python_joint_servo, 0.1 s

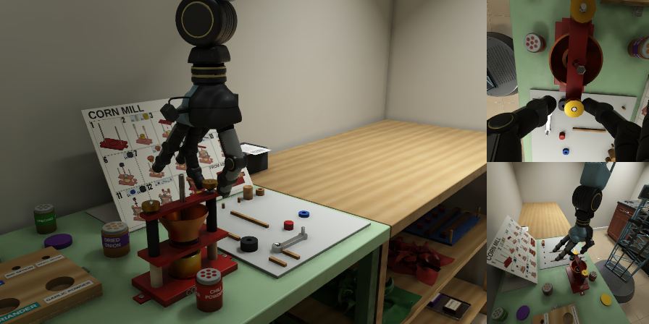R joints 20 52 9 109 -20 21 26, 663 -132 175, 0 0 -100, 93 -36 0, 38, tips 0 -30 176, 30 122 160, 0 32 179, -30 125 157. Torso joints 810. Camera 320 546 431, 37 -89 -28, -92 -38 -1
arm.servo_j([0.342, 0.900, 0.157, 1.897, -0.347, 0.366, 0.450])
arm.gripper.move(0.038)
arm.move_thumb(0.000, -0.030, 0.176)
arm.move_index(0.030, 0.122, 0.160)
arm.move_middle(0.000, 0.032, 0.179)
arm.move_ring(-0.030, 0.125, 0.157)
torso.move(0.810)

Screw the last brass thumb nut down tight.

arm.servo_j([0.367, 0.893, 0.153, 1.921, -0.351, 0.352, 0.435])
arm.gripper.move(0.024)
arm.move_index(0.030, 0.125, 0.156)
arm.move_middle(0.000, 0.026, 0.178)
